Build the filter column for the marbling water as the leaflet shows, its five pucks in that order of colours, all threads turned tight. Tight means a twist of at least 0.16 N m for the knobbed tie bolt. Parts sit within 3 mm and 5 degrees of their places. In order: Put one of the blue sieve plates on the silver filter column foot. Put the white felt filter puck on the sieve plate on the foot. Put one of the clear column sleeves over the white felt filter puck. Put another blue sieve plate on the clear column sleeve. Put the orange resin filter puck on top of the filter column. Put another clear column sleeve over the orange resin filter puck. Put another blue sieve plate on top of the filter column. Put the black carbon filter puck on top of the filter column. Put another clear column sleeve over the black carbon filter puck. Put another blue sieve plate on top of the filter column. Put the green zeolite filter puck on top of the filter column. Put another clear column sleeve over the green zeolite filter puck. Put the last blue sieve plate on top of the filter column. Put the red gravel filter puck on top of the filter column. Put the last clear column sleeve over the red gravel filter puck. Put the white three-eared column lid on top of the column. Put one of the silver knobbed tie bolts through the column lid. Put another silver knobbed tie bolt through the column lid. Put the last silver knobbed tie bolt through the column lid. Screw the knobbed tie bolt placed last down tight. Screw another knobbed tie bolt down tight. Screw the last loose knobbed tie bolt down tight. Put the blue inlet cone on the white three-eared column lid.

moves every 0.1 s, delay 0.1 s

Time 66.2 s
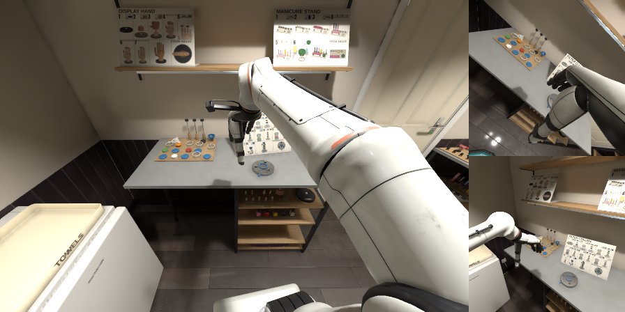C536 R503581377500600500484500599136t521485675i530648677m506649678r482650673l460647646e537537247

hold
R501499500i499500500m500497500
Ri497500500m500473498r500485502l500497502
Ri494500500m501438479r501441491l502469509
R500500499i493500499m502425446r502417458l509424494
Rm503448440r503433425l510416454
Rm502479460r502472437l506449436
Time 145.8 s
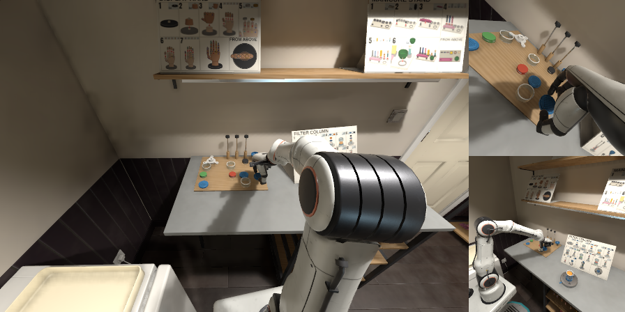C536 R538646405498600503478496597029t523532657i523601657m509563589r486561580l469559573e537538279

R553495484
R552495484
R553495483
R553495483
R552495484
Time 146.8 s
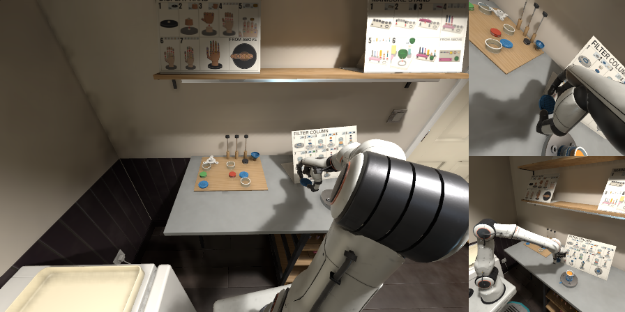C536 R597639386499600504478496597029t523532657i523601657m509563589r486561580l469559573e549539279

R552494484
R552495484
R549496485
R542500487
R530504490
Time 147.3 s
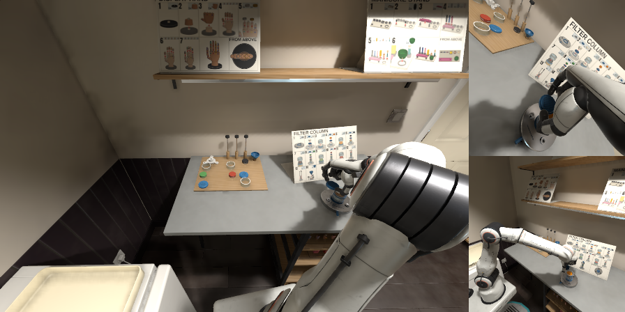C536 R622637379499600503478496597029t523532657i523601657m509563589r486561580l469559573e561543283

R517505494
R507503498
R502500499
hold
R499499499
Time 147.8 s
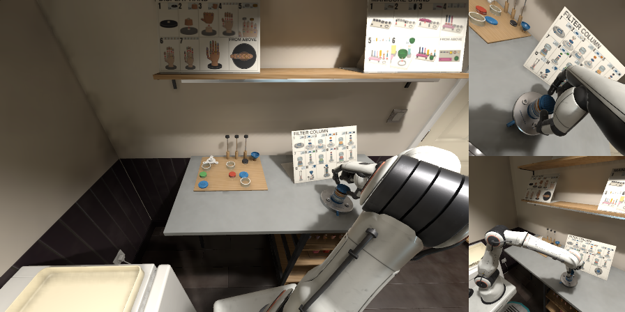C536 R629639377499600503478497597029t523532657i523601657m509563589r486561580l469559573e564544284

hold
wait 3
R497499500
hold
hold
hold
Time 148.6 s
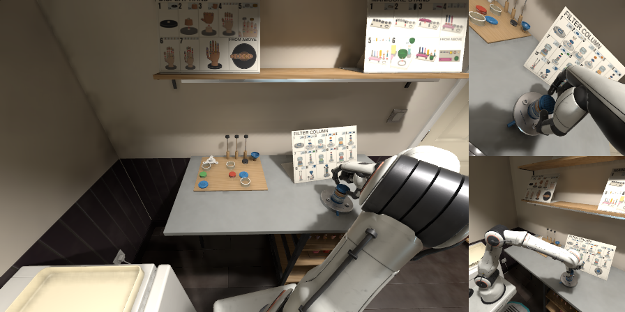C536 R628639377499600503478497597029t523532657i523601657m509563589r486561580l469559573e563544284

R499504499
R499508499
R499507499
R499503500
hold
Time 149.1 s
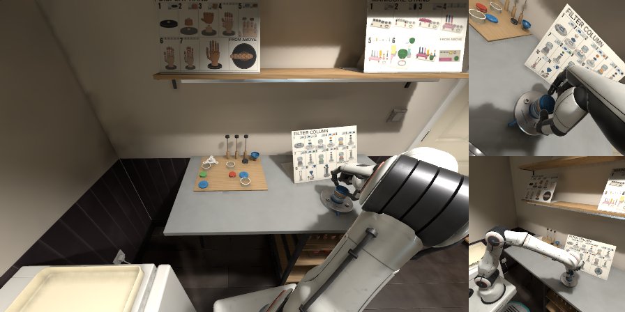C536 R628642377499600503478497597029t523532657i523601657m509563589r486561580l469559573e564545285

R498501499
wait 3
Rt501506499i501495499
R499500500t499500500i500499500
R499499500t500499501i500501502
Rt497499503i499502504
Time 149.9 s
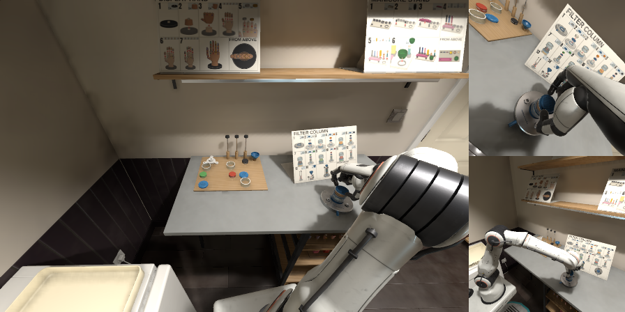C536 R628641377499600503478497597029t522532657i523601658m509563589r486561580l469559573e564545285

R499498499t499497506i499503506
R499496499t502497506i499502505
R499490499t500498504
R500483500t499499501i500501501m500499503r500499502l500499502
R500480500m500499508
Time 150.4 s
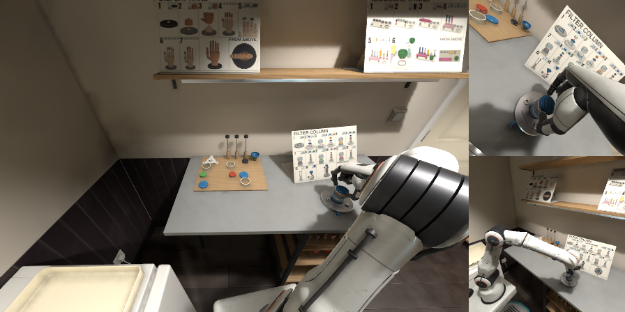C536 R628639377499600503478497597034t522529664i522604665m509563589r486561580l469559573e563544284

R499481499t501499500i500501500m500498510r500497509l501497507
R498488499t501499500m500499510r500499506l501499505
Rm500500507r500499504
Rm500501505r500500503l500500502
Rl500500502
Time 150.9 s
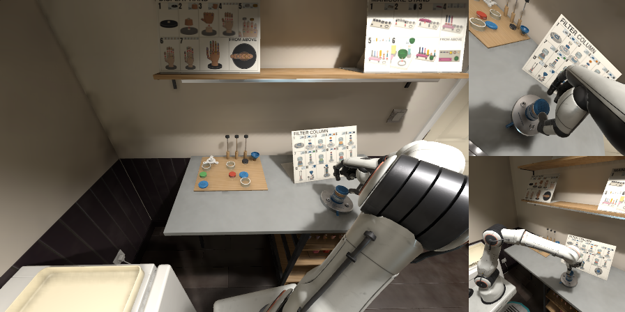C536 R628633377499600503478497597035t522528664i522605665m509561603r486558588l469557579e562543283

Ri500501500r500500503l500500502
Rt501496503i499506505r500499502l501499502
Rt502485510i498519512
Rt502470512i499532511r500499502l501499501
Rt492468507i501533504l501500502
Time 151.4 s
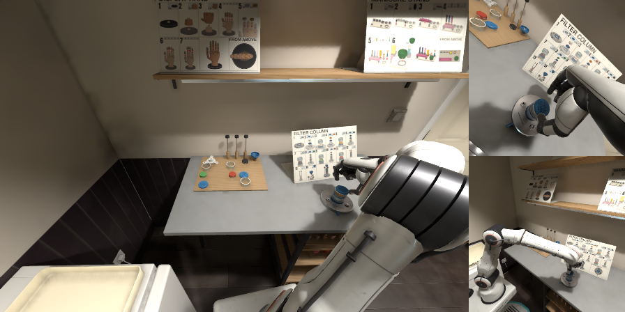C536 R628633377499600503478497597064t524510674i520628677m509562605r486557593l470556583e562543283

Rt499475501i502519499
Rt503488500i501507499l500500501
Rt503494499
Ri500501500
hold
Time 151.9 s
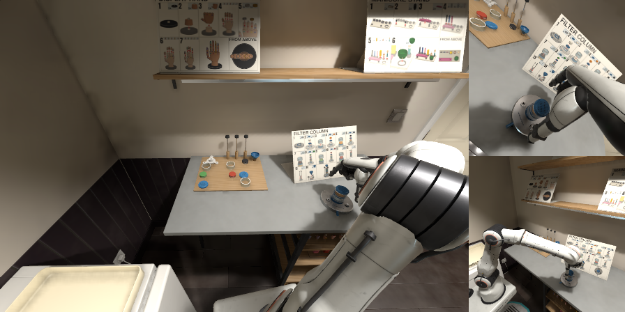C536 R628633377499600503478497597099t523485675i521648676m509562605r486557594l470555584e562543283

R498498500500501500500t499507501i500498501
R491495503499506502500t500513502i500492502
R480493506499512505500t500516501i500489502
R466494510499516505500t500512500i500489501
R456496514500519504500t500510500i500489500
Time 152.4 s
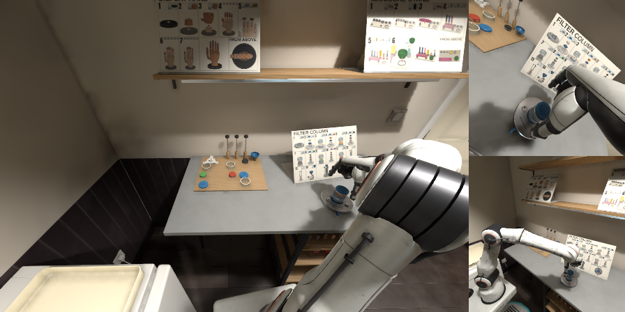C536 R622631379494600502490498600079t522500677i521638678m509562605r486557594l470555584e556541281

R450497516500521504500t500512500i500490500
R449498516501522504500t500514500i500490500
R453499516502520503500t500511500i500490500
R457499517502518503500t500509500i500490500
R461500517501517503500t500509500i500490500
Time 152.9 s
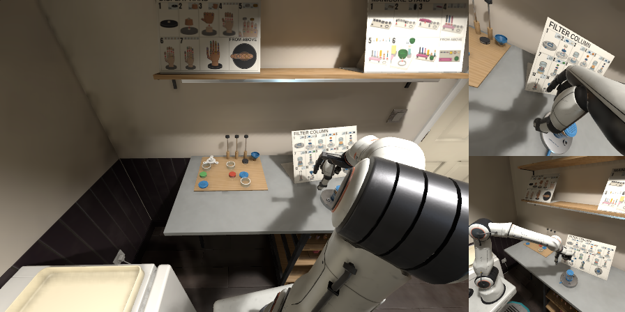C536 R597631388488599506529498596052t522518677i521620678m509562605r486557594l470555584e541537272

R466501516501515502500t500509500i500489500
R469501515502514502500t500507500i500488500
R470501516502513502500t500502499i500496499r500501500
R472501516502513502500t500499500i500498500
R472502517502513503500t499500500i500496500
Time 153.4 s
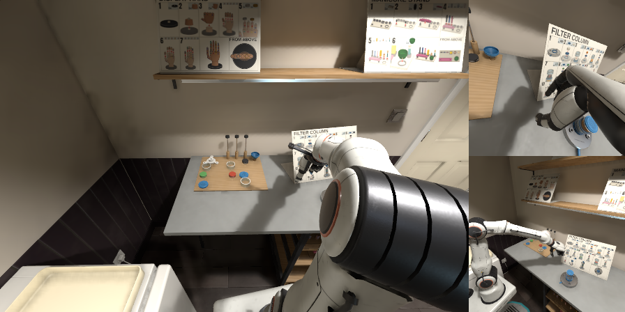C536 R579631397486598511554498584035t522528676i522606678m509562605r486557594l470555584e537536269

R473503517502513503500t500499500i499500500
R473503518501513502500t500503500i500497500
R472503520502514502500t500502500i500499500
R471503522502515502500i500499500
R469504525502516502500
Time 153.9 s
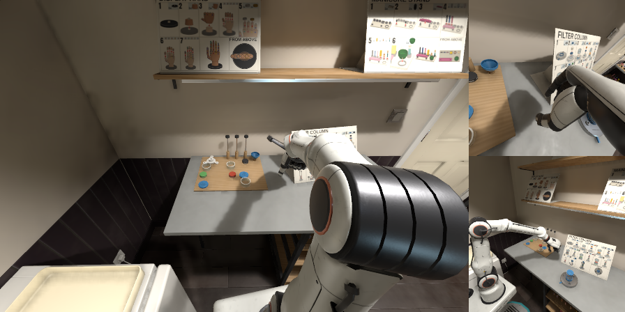C536 R564633408486597518574499567033t521529677i522604678m509562605r486557594l470555584e536537276

R466505529503517502500
R462507534504519502500
R460508538504521502500
R460509541504522502500
R460510542504521501500
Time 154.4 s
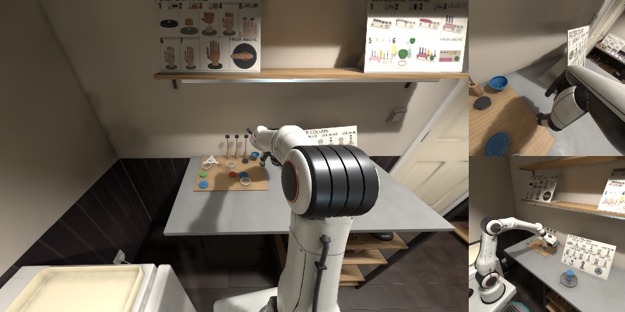C536 R545637426491596527593499537033t521529677i521604678m509562605r486557594l470555584e530544298

R463510541503520501500
R467510538503518501500
R471510535504516501500
R474510531504515501500
R479510527503513501500
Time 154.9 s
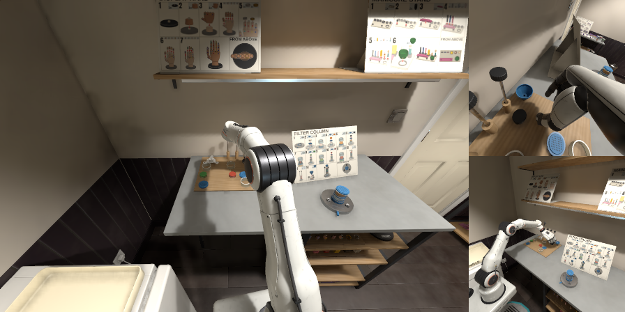C536 R527642448501594535600498501033t521529677i521604678m509562605r486557594l470555584e517564324

R483511522502511500500
R487513517502509500500
R492511510502506501500
R497505505501503501500
R500501501
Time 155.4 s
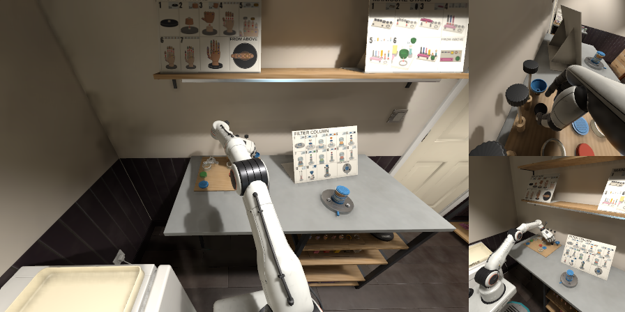C536 R520648457507593536599499483033t521529677i521604678m509562605r486557594l470555584e512583336

R501500500500500500500
hold
hold
hold
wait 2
R502499498
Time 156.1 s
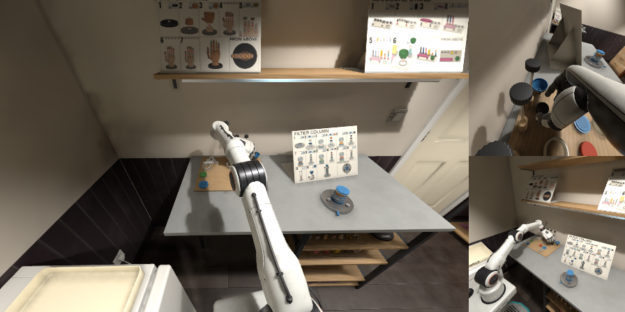C536 R520648458508593536598499483033t521529677i521604678m509562605r486557594l470555584e511583336

hold
R502498499
hold
hold
R500509499
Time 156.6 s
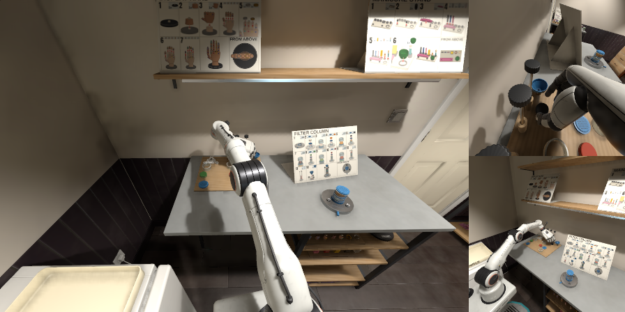C536 R520648458507593536598499483033t521529677i521604678m509562605r486557594l470555584e512583336

R499517500
R499519500
R500513499
R501507498
R501503499
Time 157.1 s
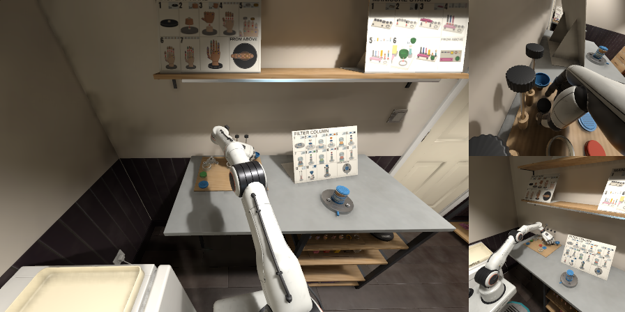C536 R520656458508593536598499483033t521529676i521604678m509562605r486557594l470555584e511585337

hold
hold
R501490497497499501500
R500479494494498501500
R499471485489496502500
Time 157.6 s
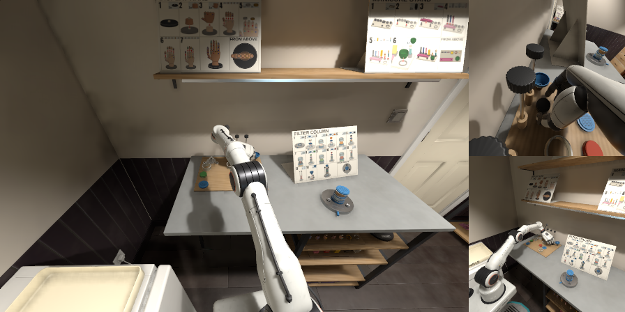C536 R519651456505595531599499485033t521529676i521604678m509562605r486557594l470555584e512584337

R497471475484495502500
R497470471483495502500
R496473472483495502500
R497479478486496501500
R498487484490497501500
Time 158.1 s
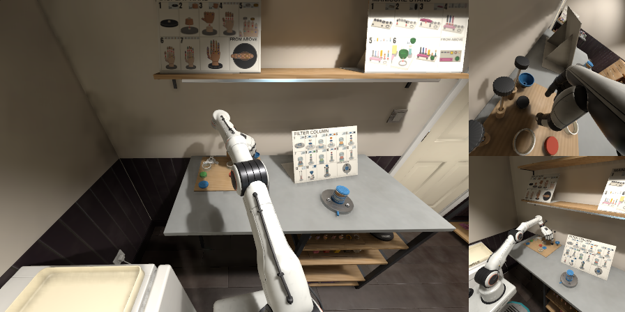C536 R517638443501600506600500494033t521529676i521604678m509562605r486557594l470555584e512583337

R499493490494499501500
R501496495497500500500
R501499497
hold
R501499498
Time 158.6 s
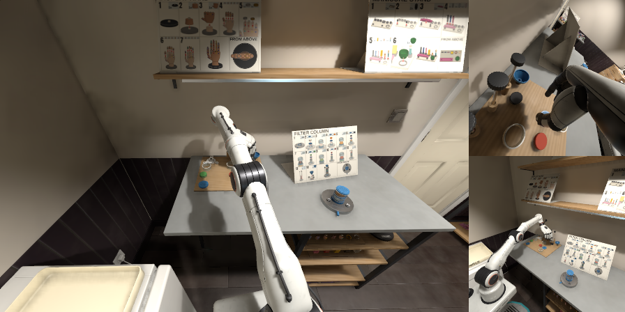C536 R517636440500600500600500495033t521529676i521604678m509562605r486557594l470555584e512585338

hold
R501499500501500500500
R502500504506500499500
R503501509511501499500
R503508515516503499500
R504515523518503499500
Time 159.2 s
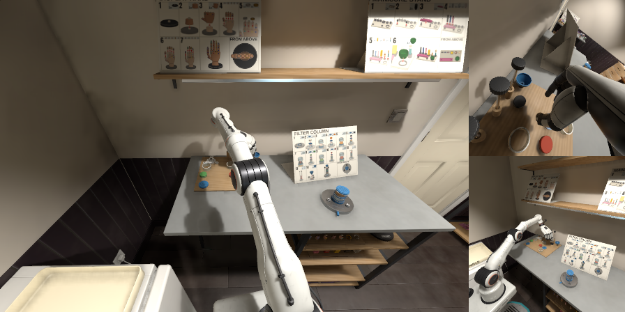C536 R518639447502598518600499492033t521529676i521604678m509562605r486557594l470555584e513578334

R504518527518503499500
R504516527516503499500
R503515519512503499500
R502514509506502499500
R501509502503501500500
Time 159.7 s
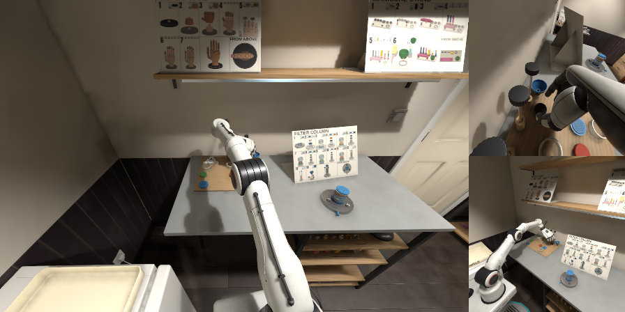C536 R520648457506593536599499487033t521529676i521604678m509562605r486557594l470555584e512581335

R501503501
R501499500
hold
hold
hold
R501508498
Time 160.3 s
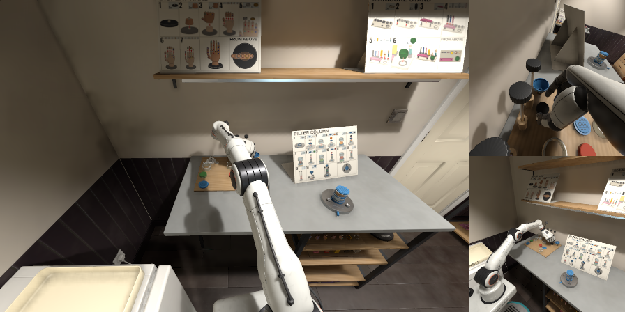C536 R519648458506593537599499487033t521529676i521604678m509562605r486557594l470555584e512581335

R501516498
R501518499
R501513499
R501508499
R500504499
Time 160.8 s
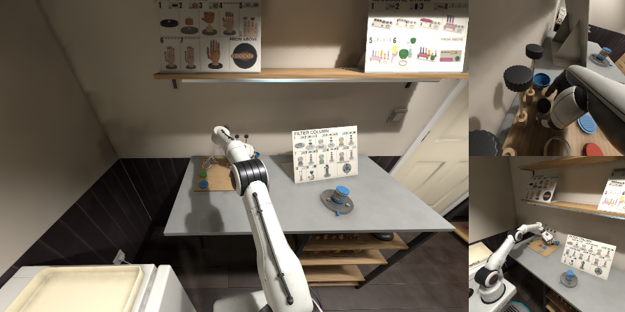C536 R520656458506593537599499487033t521529676i521604678m509562605r486557594l470555584e512582336

hold
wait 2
Rt500504500i500494500
hold
Rt500504500i500494500
Rt500504500i500494500
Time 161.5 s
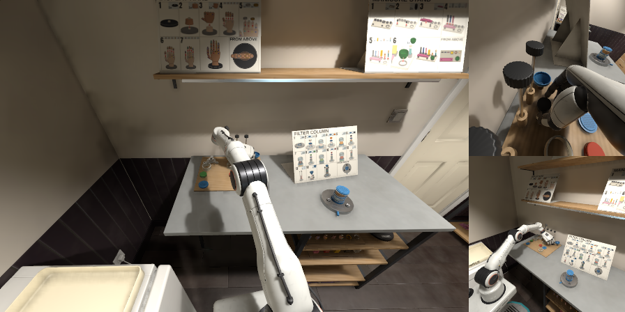C536 R519656458505593537599499487027t522532677i522599678m509562605r486557594l470555584e512582336

Rt500504500i500494500
Rt500504500i500494500
Rt500502500i500497499
Rt500506499i501493498m500500498r500500498l500500498
Rt500510498i501490497m500499495r500500496l501501496
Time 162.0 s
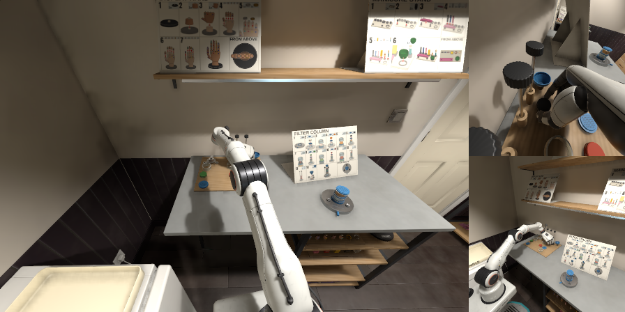C536 R519656458506593537599499487023t522534677i522595678m509562605r486557594l470555584e512582336

Rr500500496
R501497499t500511498i501490498m500500495r499500496l501501496
R501494499t500508499i501493499m500500495r499500496l501501497
R501489499t500505499i500495499r500501496l500501497
R501483499m500500496r500501496l500501497
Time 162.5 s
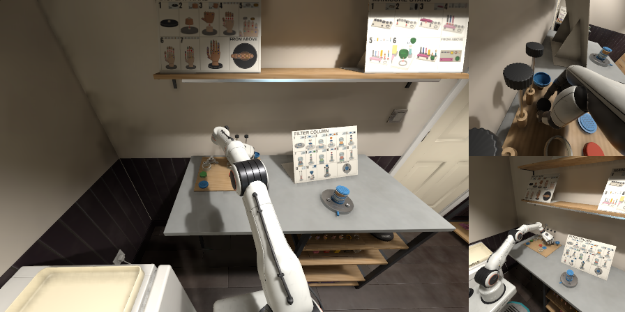C536 R520655458506593537599499487022t522535677i522594678m509562597r486557587l470557578e512581335

R505480494500498500500m500501497r500501497
R513481486500495500500m500501499r500501499
R521484477500493500500
R526489472500491500500t500507499i501494499
R528493469500489500500t500509498i501493498m500500499r499501499
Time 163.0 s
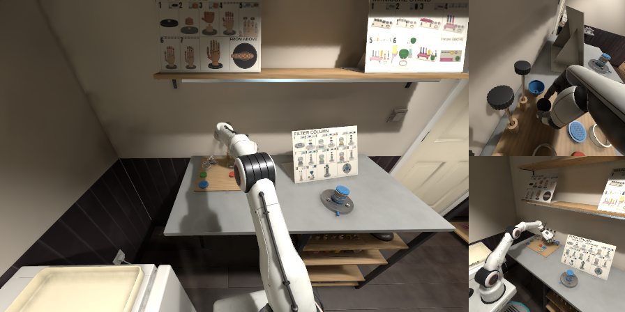C536 R525646451503593537600499495023t522534677i521594678m509562594r486559584l470558576e518564324

R532493465500488500500i501492498m500501497r499501497l500501498
R535492462499487500500t501510498i501490498
R539493460499485500500t500511498i501489498m500501497r500501497l500501498
R540493461499485500500r500502498l500500498
R541493463499485500500t501511498r500502498
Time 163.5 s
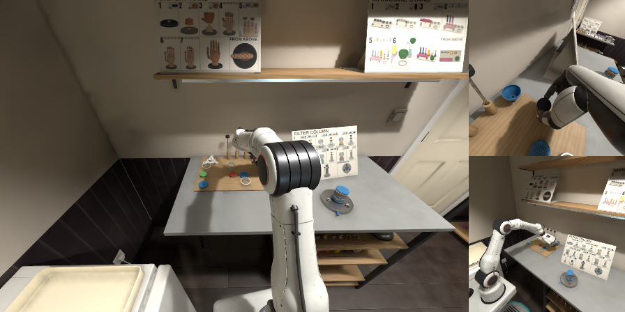C536 R546643430492593537597499524022t521535677i521594678m509564590r486560580l469559573e530544299

R542492465499485500500m500500499
R544492466500485500500
R545492468500485499500
R539493473500487499500
R533494479499489500500
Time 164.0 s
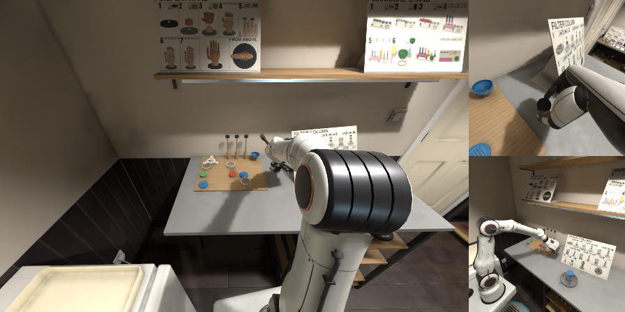C536 R568639413482593533586499551022t522535677i521594678m509564589r486561580l469559572e537538279

R527495483499491500500
R526495484500492500500
R524496485500493499500
R524496486500493499500
R522496487500493500500
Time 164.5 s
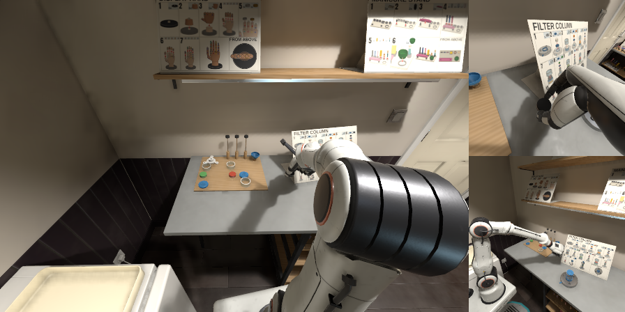C536 R580637405477593530578499562022t522535677i521594678m509564589r486561580l469559572e538537274

R523495486500493500500
R523496486499492500500
R524496486500492500500
R525496486500491500500
R528495484500490499500
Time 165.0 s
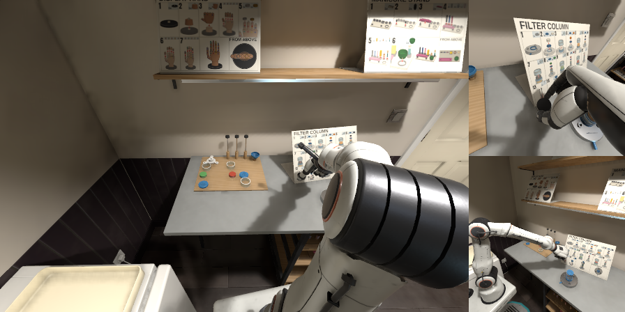C536 R592635398473593526568499573022t522535677i521594678m509564589r486561580l469559572e541537273

R534494482500489500500
R539493478500487500500
R545492476500485500500t500511498
R547493476500484500500
R547495476499484500500
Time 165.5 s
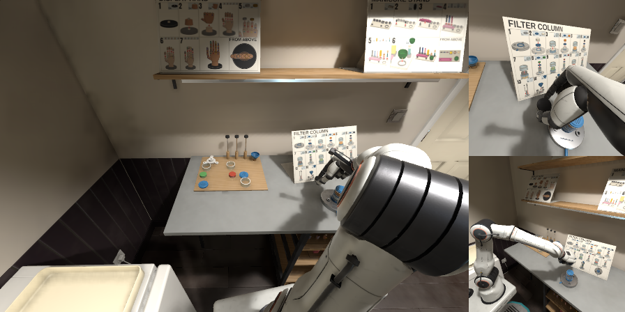C536 R612632387468593519549499587022t522535677i521594678m509564589r486561580l469559572e552539278

R544497477499484500500
R533501482500487501500
R522505488500491501500
R510505494499495500500
R503502497
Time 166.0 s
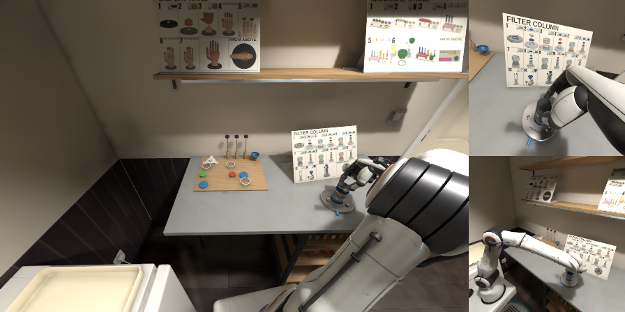C536 R630632377464593512527499596022t521535677i521594678m509564589r486561580l469559572e566545283

R500500499t500509498i502491498
Rt499506499i501494499
Rt499505499i501495499m500500502r500499502l501500502
Rm500499504r500499503l501499503
Rt500505499m500499504r500499503l501499503
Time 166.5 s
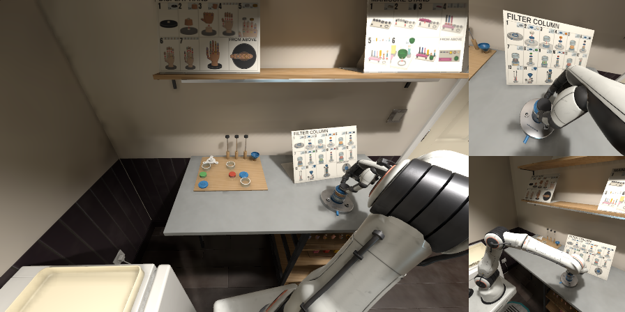C536 R631632377464593511527499596023t521535677i521595679m509564590r486560581l469559573e567545283

Rm500499503r500499502l501499502
R498499500
R497499500
hold
hold
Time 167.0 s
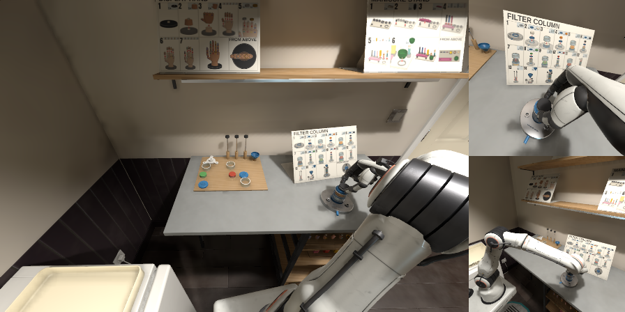C536 R630632377464593511527499596022t520535677i522595678m510562594r486559584l469557576e566545283

R499499499
hold
R499501500
R499504500
R499505501500499500500
R500503501
R500501500t501505499m500500501r500500501l501500501
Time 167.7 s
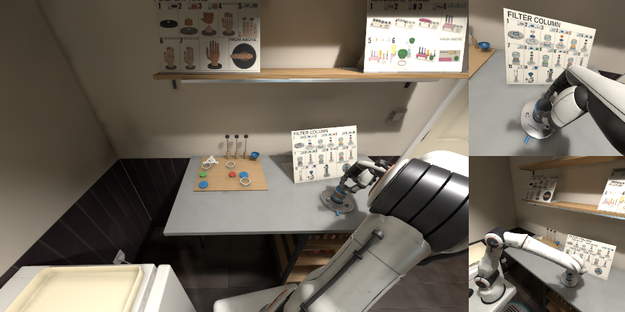C536 R630634377464593510526499597022t521535677i522595678m510562594r486559584l469557576e567546283

R499501499
hold
Rt501506499i500493498
Rt501507499m500501499r499500498l500501499
Rt500504499i500496499r500500499l500500499
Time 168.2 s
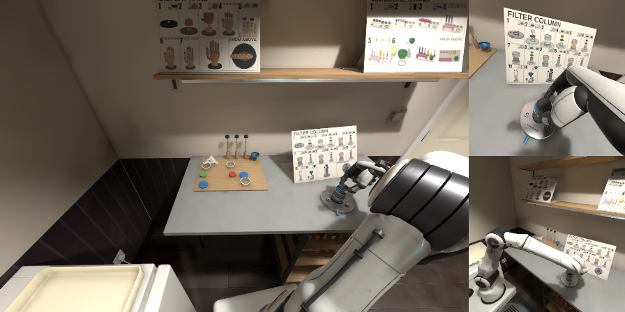C536 R630634378464593510526499597022t522535677i521594678m510562595r486559585l470557577e567546283

R499499499t499500500i501500500m500499500r500500501l500499500
Rt500499500i501501500m500499501r500500501l501500501
R499498500t499498500i500502500
R499496500t500498500i500502500
R499492500t500497500i500503500
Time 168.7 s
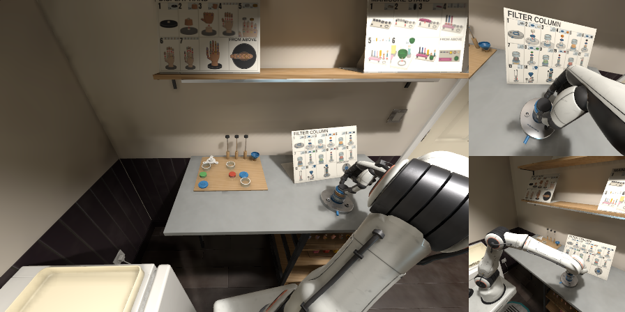C536 R630634378464593510526499597025t521533677i522597678m510562595r486559585l470558577e567546283

R499488499t500493500i500509500m500500503r500499503l500499502
R499483499t500488500i500513500m499500507r500497504
R493483502500500499500t500492500m499500508r500497505l500499502
R482487508499500496500m499500506r500498504l500500502
R468495515499499494500m500500504r500500503l500500502
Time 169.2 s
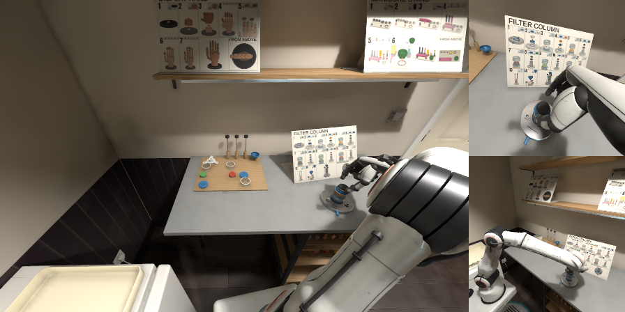C536 R629627378465593510526499597043t521522677i522610678m509562602r486556590l469556579e563544282

R454501522499498494500r500500502l501500502
R448506526499498495500r500501502l501500502
R446507527499498496500r500501502l500500502
R446507526499498496500l500500502
R444507527500498496500
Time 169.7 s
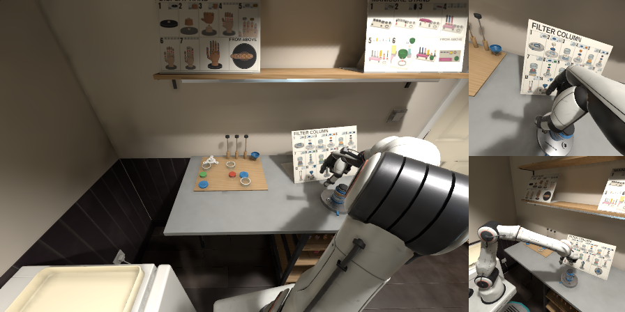C536 R604630391474596506523500597043t521522677i522611678m509562605r486557593l469556582e550540280

R446507526500498496500l501499501
R446507526500499497500l501499501
R445506527500499497500
R446506526501498496500
R445507527501498496500
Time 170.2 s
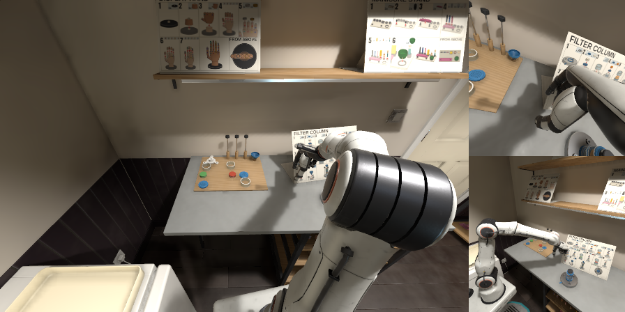C536 R575634406481598504520500598043t521522677i522611678m509562605r486557594l470555584e543539282

R445507526500498497500
R446506526500498497500
R446505527501498497500
R445505527501498497500
R445505527500498497500
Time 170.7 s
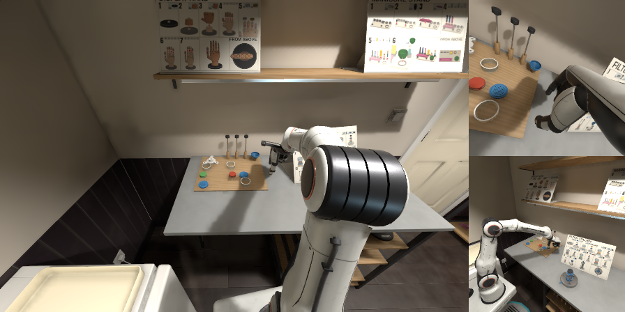C536 R543638422488599502516500599043t521522677i522611678m509562605r486557594l470555584e538541290

R446505526500498497500
R446505527501498496500
R446504526501498496500
R446505526501498497500
R449506525501498497500
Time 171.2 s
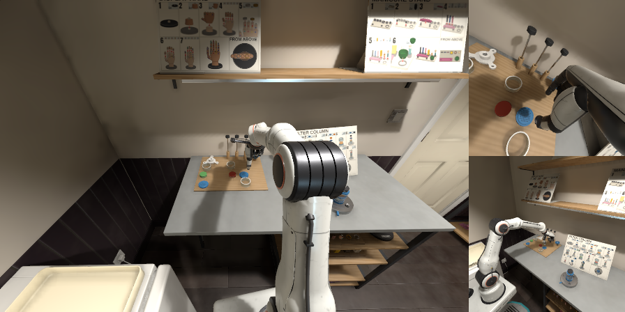C536 R514641437496600501512500599043t521522677i522611678m509562605r486557594l470555584e529547305

R451508524501499497500
R460510520501499498500
R473511513501499499500
R486510507501499499500
R495505502
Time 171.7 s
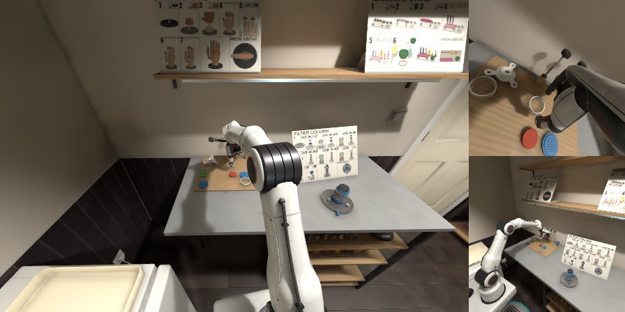C536 R495647446500600500510500599043t521522677i522611678m509562605r486557594l470555584e521556315

hold
R501499499
hold
R501499500
hold
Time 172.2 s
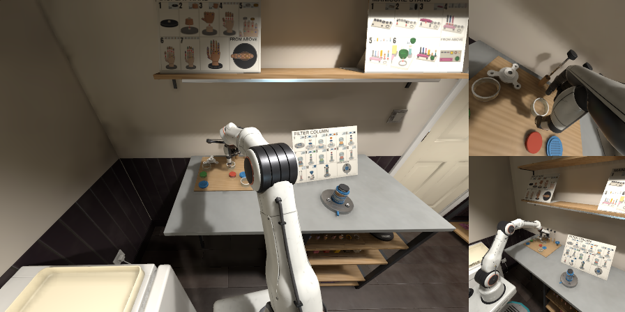C536 R495648447500600501510499599043t521522677i522611678m509562605r486557594l470555584e521556316

R502503499
R503511499
R503517499
R502516499
R501511499
R501505499
